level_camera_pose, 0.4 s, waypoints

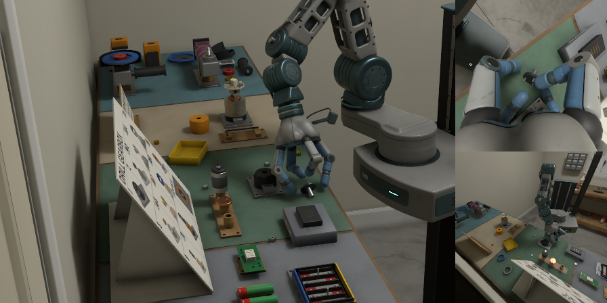R 140 811 1578, 18 87 -46, -93 0 -36, 61, tips 0 -39 157, 21 0 125, 0 41 158, -21 0 124. Base. Camera 838, -2 41 91, 100 6 0
R535703645518587454407500464061t500500500i500500500m500500500r500500500 B500500500

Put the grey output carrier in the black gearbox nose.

hold
